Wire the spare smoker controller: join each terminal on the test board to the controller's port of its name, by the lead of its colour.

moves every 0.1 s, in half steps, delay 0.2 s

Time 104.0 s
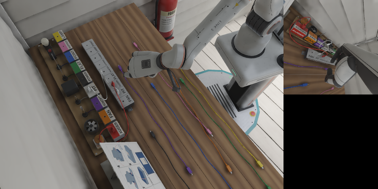C562 R492731403491591541401494492012t524543655i525591656m509562605r486557594l470556584e603618434

B495466500
B493455500
B491449500
B491450500
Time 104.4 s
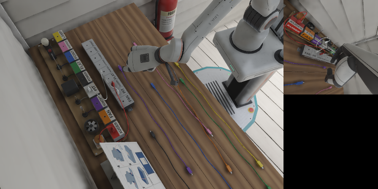C562 R489731419491591541401494492012t524543655i525591656m509562605r486557594l470556584e600618448

B493458500
B496471500
B498487500
R502498497502500501500
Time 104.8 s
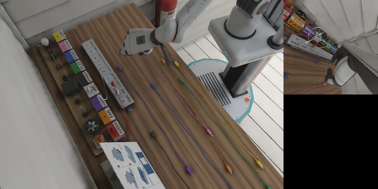C562 R486731435491591540401494492012t524543655i525591656m509562605r486557594l470556584e597618466

hold
hold
hold
R512502500t500501500i500499500
